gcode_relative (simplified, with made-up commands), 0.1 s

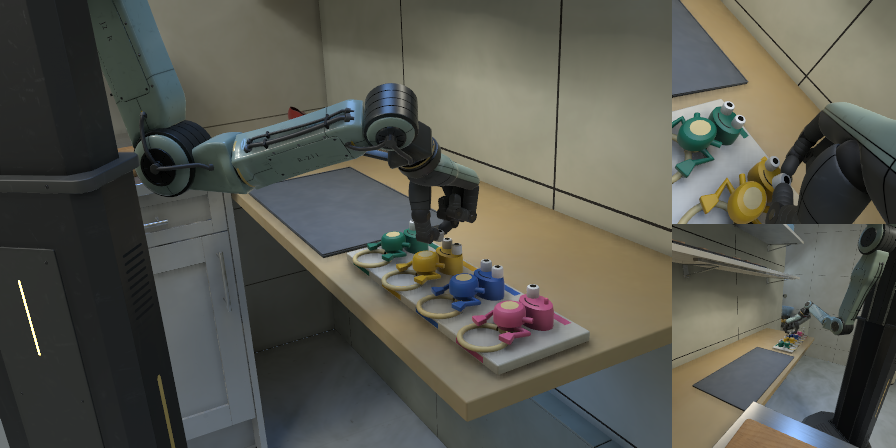R 197 -474 82, 4 -2 -100, 88 -47 4, 3, tips 22 40 128, 24 70 130, 8 54 75, -14 51 67. Base. Camera -778 -619 493, 89 29 -36, 28 -96 -8

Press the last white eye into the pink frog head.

G91 G1 X-15.3 Y-18.4 Z-0.1 A0.0 B-0.1 C-0.7 S0.0
